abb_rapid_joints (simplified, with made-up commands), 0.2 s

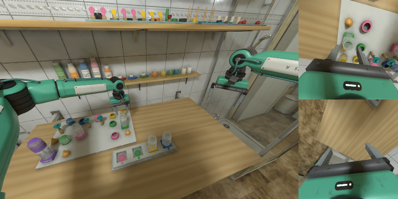R joints 131 54 -122 96 -67 91 -116, 581 -364 1168, 0 0 -100, 47 88 0, 110. L joints 105 35 -110 87 103 -79 69, 660 200 1013, 0 0 -100, -34 94 0, 58. Torso joints 648. Base. Camera 145 2 1459, 83 2 -55, 3 -100 0
T_ROB_R: MoveAbsJ [131.4,53.9,-122.0,96.0,-66.9,90.7,-116.5], v10, fine, tool0;
T_ROB_R: g_MoveTo 110.0;
T_ROB_L: MoveAbsJ [104.8,34.7,-110.2,86.9,102.9,-79.0,69.0], v10, fine, tool0;
T_ROB_L: g_MoveTo 58.4;
Set_torso [648.2];
Set_base [0.0,0.0,0.0];

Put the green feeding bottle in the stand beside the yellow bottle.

T_ROB_R: MoveAbsJ [131.5,53.9,-122.0,96.0,-66.8,90.8,-116.5], v10, fine, tool0;
T_ROB_L: MoveAbsJ [105.2,34.6,-111.5,86.5,103.3,-78.1,68.3], v40, fine, tool0;
Set_base [0.3,0.0,0.0];
